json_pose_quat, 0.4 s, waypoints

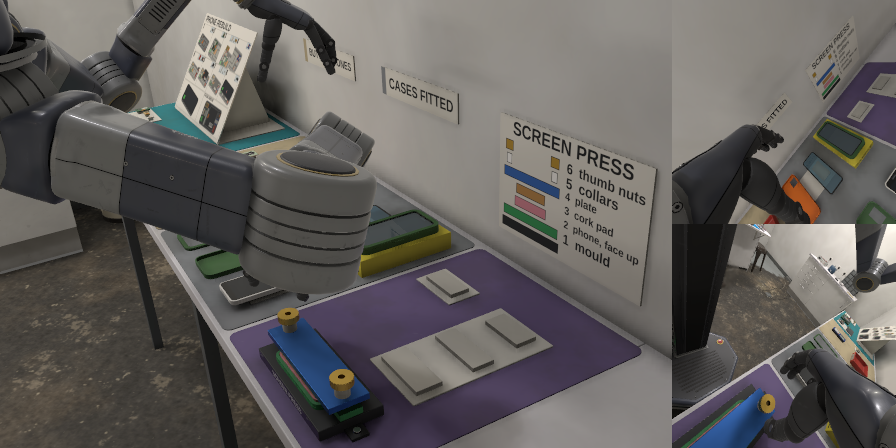R 367 -74 118, 0 0 -100, -41 91 0, 67, tips 15 6 124, 23 88 125, 6 88 125, -10 40 65, -21 39 60. L 555 251 312, 0 -1 -100, -95 31 0, 96, tips 15 12 123, 21 -106 124, 4 -106 125, -13 -107 122, -28 -104 102. Base. Camera 107 -877 610, 36 82 -44, 89 -44 -9
{"right": {"position": [0.367, -0.074, 0.118], "rotation": [0.002, -0.212, 0.977, 0.000], "gripper": 0.067, "thumb": [0.015, 0.006, 0.124], "index": [0.023, 0.088, 0.125], "middle": [0.006, 0.088, 0.125], "ring": [-0.010, 0.040, 0.065], "little": [-0.021, 0.039, 0.060]}, "left": {"position": [0.555, 0.251, 0.312], "rotation": [0.002, 0.586, -0.810, 0.003], "gripper": 0.096, "thumb": [0.015, 0.012, 0.123], "index": [0.021, -0.106, 0.124], "middle": [0.004, -0.106, 0.125], "ring": [-0.013, -0.107, 0.122], "little": [-0.028, -0.104, 0.102]}, "base": [0.000, 0.000, 0.000]}

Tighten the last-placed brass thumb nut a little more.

{"right": {"position": [0.330, -0.074, 0.189], "rotation": [0.001, -0.211, 0.977, 0.000], "gripper": 0.070, "thumb": [0.015, 0.005, 0.124], "index": [0.023, 0.090, 0.125], "middle": [0.006, 0.090, 0.125], "ring": [-0.010, 0.040, 0.066]}, "left": {"rotation": [0.001, 0.586, -0.810, 0.003]}}
